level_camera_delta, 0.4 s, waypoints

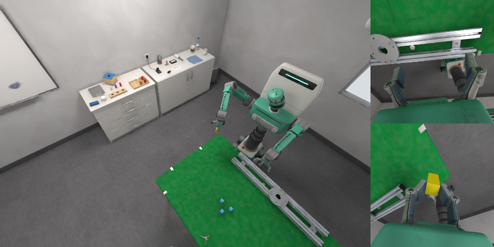R 366 1350 995, 0 100 0, 14 0 99, 26. L 708 1364 610, 0 100 0, -70 0 71, 116. Base. Camera 1582, 2 79 62, 100 -3 0

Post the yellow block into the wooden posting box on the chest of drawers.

R500500500500500500474 L500500500500500500500 B498402487
